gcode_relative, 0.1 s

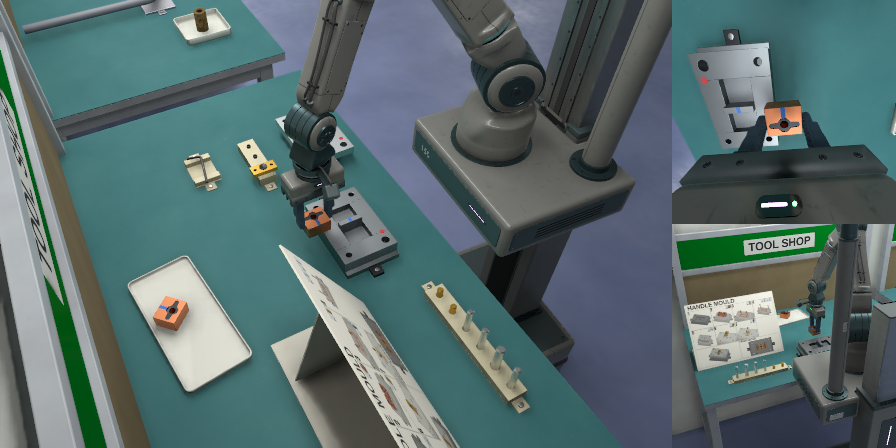R 457 -2 91, 1 1 -100, 100 9 1, 50. Base. Camera 725 728 943, -26 -61 -75, -91 41 -1

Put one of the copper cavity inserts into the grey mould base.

G91 G1 X-19.3 Y-7.5 Z0.0 A-0.1 B0.3 C-0.7 S39.7
